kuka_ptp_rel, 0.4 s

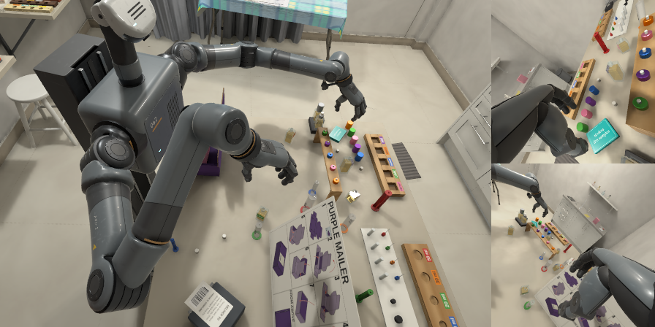R joints 53 70 -7 134 90 -97 39, 458 -159 403, 0 0 -100, 86 50 0, 61, tips 17 8 124, 27 86 125, 6 85 124, -16 86 121. L joints 47 62 -34 72 72 -59 -13, 712 428 149, 5 13 -99, -92 38 0, 61, tips 17 -8 123, 27 -85 124, 6 -86 124, -16 -86 121. Torso joints 654. Base. Camera 478 -544 941, -10 59 -80, 97 25 6

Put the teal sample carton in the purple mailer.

R: PTP_REL {A1 -0.06, A2 0.03, A3 0.10, A4 0.06, A5 0.05, A6 -0.01, A7 0.02}
R: GRIP(61.2)
L: PTP_REL {A1 -0.84, A2 -1.27, A3 -0.51, A4 -1.17, A5 -0.71, A6 1.73, A7 -0.49}
L: GRIP(61.5)
